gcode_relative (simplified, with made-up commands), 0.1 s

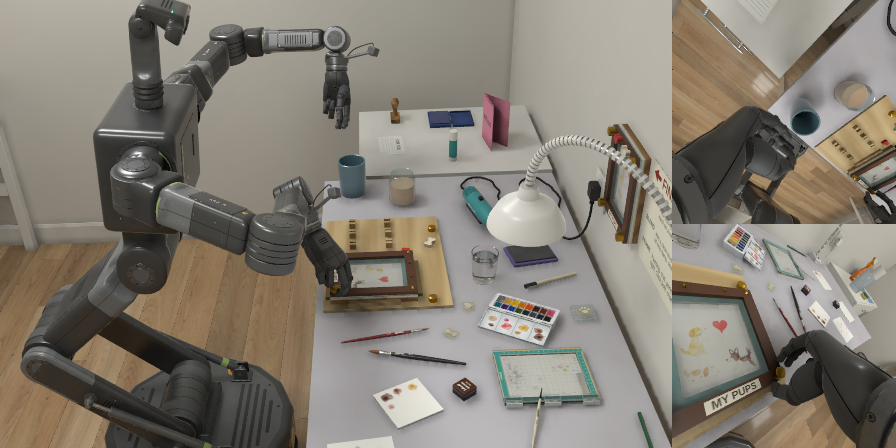R 413 -155 54, 0 0 -100, 67 -74 0, 32, tips 15 23 125, 24 70 126, 6 70 125, -10 40 65, -21 38 58. L 421 401 201, -9 -88 -47, -5 -46 88, 23, tips 15 -27 124, 24 -66 125, 6 -66 125, -10 -40 66, -21 -39 59. Base. Camera 513 -1607 1117, -5 85 -53, 100 3 -5

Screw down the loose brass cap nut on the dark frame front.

T1 G91 G1 X0.7 Y0.2 Z3.5 A0.0 B0.0 C10.3 S32.4
T1 M100 (little) -0.5 1.1 1.2
T2 G91 G1 X0.4 Y0.4 Z-0.3 A0.0 B0.0 C0.0 S23.5
